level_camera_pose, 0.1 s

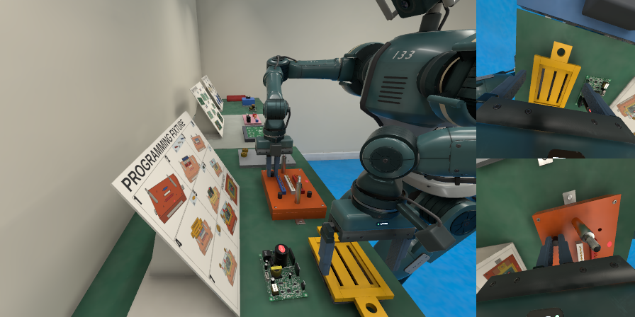R 105 348 664, 0 100 0, 100 0 4, 12. L 201 328 282, 0 100 0, -100 0 -6, 110. Base. Camera 400, -1 41 91, 100 2 0
R526587416500600500600500504012 L550582320500600500400500494110 B500500500

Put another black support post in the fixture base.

R526588416500600500600500504000
